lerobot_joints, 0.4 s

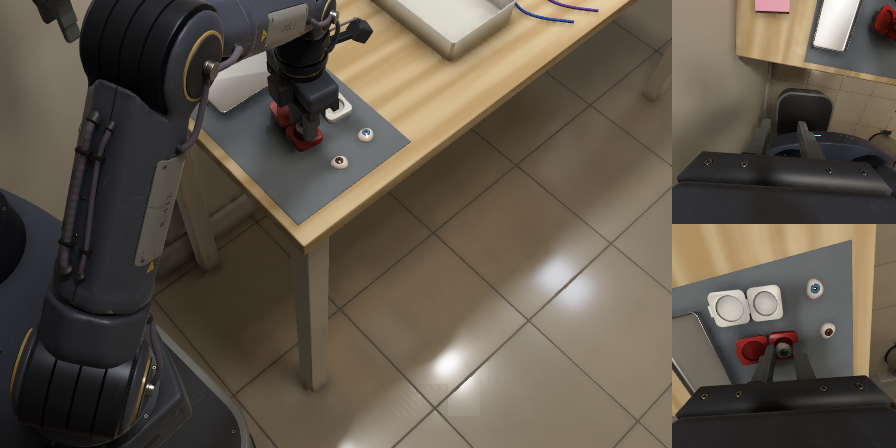R joints -35 47 -24 85 -2 56 32, 509 -60 35, 0 0 -100, -22 -97 0, 25. L joints 48 -6 64 113 -15 75 20, 323 192 190, 0 1 -100, 0 -100 -1, 38. Torso joints 417. Camera 58 -534 866, 38 34 -86, 69 -73 2
{"right_j1.pos": -35.3, "right_j2.pos": 47.3, "right_j3.pos": -23.6, "right_j4.pos": 85.4, "right_j5.pos": -2.3, "right_j6.pos": 56.1, "right_j7.pos": 32.0, "right_grip.pos": 23, "left_j1.pos": 48.1, "left_j2.pos": -5.7, "left_j3.pos": 64.1, "left_j4.pos": 113.1, "left_j5.pos": -15.0, "left_j6.pos": 75.5, "left_j7.pos": 20.0, "left_grip.pos": 34, "t1.pos": 417.2}

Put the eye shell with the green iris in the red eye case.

{"right_j1.pos": -34.8, "right_j2.pos": 48.3, "right_j3.pos": -23.5, "right_j4.pos": 85.6, "right_j5.pos": -2.2, "right_j6.pos": 54.9, "right_j7.pos": 31.9, "right_grip.pos": 27, "left_j1.pos": 48.1, "left_j2.pos": -5.7, "left_j3.pos": 64.1, "left_j4.pos": 113.1, "left_j5.pos": -15.0, "left_j6.pos": 75.5, "left_j7.pos": 20.0, "left_grip.pos": 34, "t1.pos": 417.2}
